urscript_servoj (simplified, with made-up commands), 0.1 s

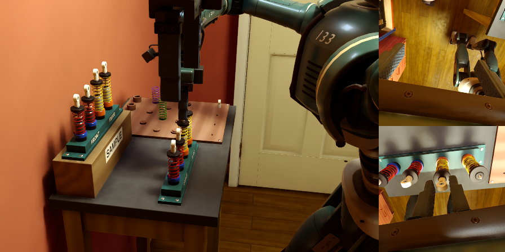R joints 100 30 -97 109 -82 85 -110, 405 -75 141, 1 0 -100, 15 -99 0, 23. L joints 1 121 31 104 130 -108 29, 316 365 388, 0 0 -100, 0 -100 0, 110. Torso joints 406. Base. Camera 218 835 547, 17 -89 -43, -98 -19 1
right: servoj([1.7512, 0.5185, -1.6907, 1.9054, -1.4390, 1.4866, -1.9204])
right: rq_move(201)
left: servoj([0.0202, 2.1084, 0.5342, 1.8228, 2.2660, -1.8884, 0.5145])
left: rq_move(0)
set_torso([0.406])
set_base([0.000, 0.000, 0.0000])

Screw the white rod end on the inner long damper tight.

right: servoj([1.7269, 0.5225, -1.6628, 1.9047, -1.4511, 1.5063, -2.3651])
